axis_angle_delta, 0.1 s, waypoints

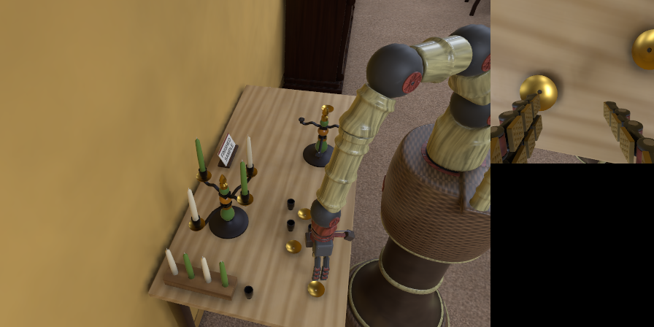R 357 340 83, 0 -2 -100, 36 -93 1, 72. Base. Camera 301 1000 1177, 28 -66 -70, -94 -35 -5

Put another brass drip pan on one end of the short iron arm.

position: -0.1 2.0 -1.2; rotation: 0.44 -0.03 -0.90 1.4
base: 0.0 -0.1 0.0
